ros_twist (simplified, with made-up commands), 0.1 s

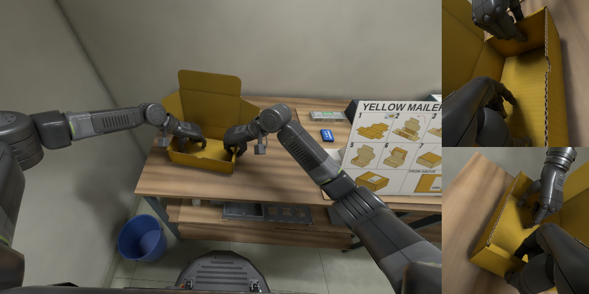R 469 -32 866, 2 0 -100, 29 96 1, 2, tips 14 31 124, 17 50 122, 6 45 59, -10 43 56, -22 42 51. L 510 121 837, 1 -1 -100, -33 94 -1, 38, tips 15 -10 124, 15 -83 125, 6 -43 73, -10 -40 65, -21 -39 58. Base. Head 2 50. Camera 70 2 1402, 62 2 -78, 3 -100 0

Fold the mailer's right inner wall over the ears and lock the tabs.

right_twist: {linear: {x: 0.000, y: 0.000, z: 0.000}, angular: {x: 0.00, y: 0.00, z: 0.00}}
right_gripper: {position: 0.000}
right_thumb: {thumb_x: 0.001, thumb_y: -0.007, thumb_z: 0.012}
right_index: {index_x: 0.000, index_y: 0.008, index_z: 0.010}
right_middle: {middle_x: 0.000, middle_y: 0.000, middle_z: 0.000}
right_ring: {ring_x: 0.000, ring_y: 0.000, ring_z: 0.000}
right_little: {little_x: 0.000, little_y: 0.000, little_z: 0.000}
left_twist: {linear: {x: 0.000, y: 0.000, z: 0.000}, angular: {x: 0.00, y: 0.00, z: 0.00}}
left_gripper: {position: 0.037}
left_thumb: {thumb_x: 0.000, thumb_y: 0.000, thumb_z: 0.000}
left_index: {index_x: 0.000, index_y: 0.000, index_z: 0.000}
left_middle: {middle_x: 0.000, middle_y: 0.000, middle_z: 0.000}
left_ring: {ring_x: 0.000, ring_y: 0.000, ring_z: 0.000}
left_little: {little_x: 0.000, little_y: 0.000, little_z: 0.000}
cmd_vel: {linear: {x: 0.000, y: 0.000}, angular: {z: 0.00}}
head: {pan: 0.00, tilt: 0.00}
